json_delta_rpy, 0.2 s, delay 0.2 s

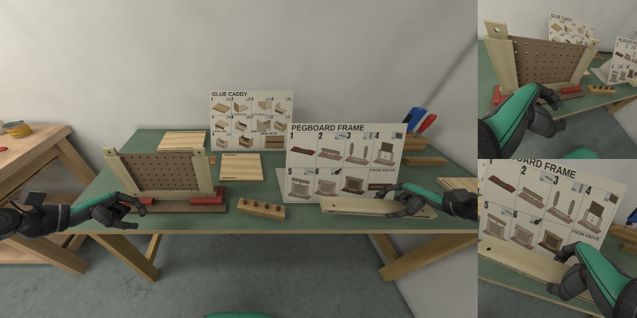R 406 -468 91, 7 38 -92, 100 -8 5, 44, tips 15 18 124, 24 76 125, 7 76 125, -10 42 56, -22 41 52. L 335 274 140, -10 -74 -66, -99 6 9, 24, tips 15 -27 124, 24 -66 126, 7 -67 125, -10 -40 66, -22 -39 60. Base. Head 0 39. Camera 103 0 557, 75 0 -66, 0 -100 0

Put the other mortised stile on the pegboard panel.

{"right": {"position": {"x": 5.7, "y": 30.3, "z": 24.6}, "rotation": {"roll": 0.0, "pitch": -4.8, "yaw": 3.8}, "grip": 0.30}}
